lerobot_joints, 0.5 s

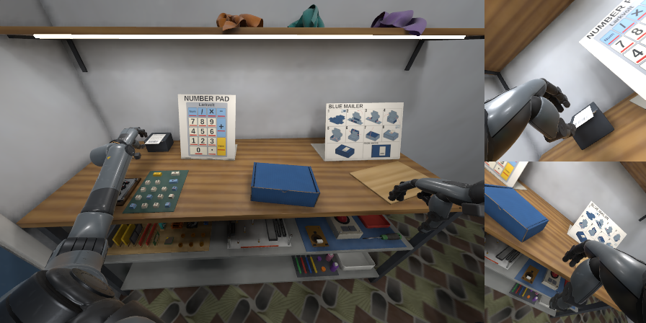R joints 73 102 -70 132 80 -44 35, 548 -250 1023, 7 3 -100, 93 37 8, 75, tips 16 1 124, 28 92 125, 6 92 125, -13 40 66. L joints 8 49 32 75 50 -24 -14, 577 771 990, 67 33 -67, -60 -29 -75, 33, tips 17 -22 124, 26 -71 124, 6 -72 125, -13 -40 66. Torso joints 597. Base. Head 24 36. Camera 130 36 1368, 74 33 -58, 41 -91 0
{"right_j1.pos": 73.1, "right_j2.pos": 102.2, "right_j3.pos": -70.3, "right_j4.pos": 131.6, "right_j5.pos": 79.7, "right_j6.pos": -44.2, "right_j7.pos": 35.4, "right_grip.pos": 78, "right_thumb_x.pos": 16.5, "right_thumb_y.pos": 1.0, "right_thumb_z.pos": 123.6, "right_index_x.pos": 27.7, "right_index_y.pos": 92.1, "right_index_z.pos": 124.8, "right_middle_x.pos": 5.6, "right_middle_y.pos": 92.2, "right_middle_z.pos": 124.7, "right_ring_x.pos": -13.1, "right_ring_y.pos": 40.5, "right_ring_z.pos": 66.4, "left_j1.pos": 8.5, "left_j2.pos": 49.0, "left_j3.pos": 31.7, "left_j4.pos": 74.6, "left_j5.pos": 50.2, "left_j6.pos": -24.3, "left_j7.pos": -13.5, "left_grip.pos": 35, "left_thumb_x.pos": 16.6, "left_thumb_y.pos": -21.7, "left_thumb_z.pos": 123.5, "left_index_x.pos": 25.8, "left_index_y.pos": -71.3, "left_index_z.pos": 124.4, "left_middle_x.pos": 5.6, "left_middle_y.pos": -72.0, "left_middle_z.pos": 124.9, "left_ring_x.pos": -13.1, "left_ring_y.pos": -40.1, "left_ring_z.pos": 66.4, "t1.pos": 597.1, "forward.pos": 0.0, "left.pos": 0.0, "turn_left.pos": 0.0, "pan.pos": 24.1, "tilt.pos": 35.5}

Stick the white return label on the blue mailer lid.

{"right_j1.pos": 73.7, "right_j2.pos": 102.3, "right_j3.pos": -70.0, "right_j4.pos": 131.5, "right_j5.pos": 80.7, "right_j6.pos": -44.8, "right_j7.pos": 34.9, "right_grip.pos": 78, "right_thumb_x.pos": 16.6, "right_thumb_y.pos": 1.8, "right_thumb_z.pos": 123.6, "right_index_x.pos": 28.1, "right_index_y.pos": 92.3, "right_index_z.pos": 124.8, "right_middle_x.pos": 5.6, "right_middle_y.pos": 92.3, "right_middle_z.pos": 124.7, "right_ring_x.pos": -13.3, "right_ring_y.pos": 40.5, "right_ring_z.pos": 65.9, "left_j1.pos": 8.4, "left_j2.pos": 49.3, "left_j3.pos": 31.7, "left_j4.pos": 74.9, "left_j5.pos": 49.8, "left_j6.pos": -24.6, "left_j7.pos": -12.8, "left_grip.pos": 35, "left_thumb_x.pos": 16.6, "left_thumb_y.pos": -21.5, "left_thumb_z.pos": 123.5, "left_index_x.pos": 25.7, "left_index_y.pos": -71.4, "left_index_z.pos": 124.4, "left_middle_x.pos": 5.6, "left_middle_y.pos": -72.1, "left_middle_z.pos": 124.9, "left_ring_x.pos": -13.1, "left_ring_y.pos": -40.1, "left_ring_z.pos": 66.3, "t1.pos": 587.7, "forward.pos": 0.0, "left.pos": 0.0, "turn_left.pos": 0.0, "pan.pos": 24.0, "tilt.pos": 35.6}
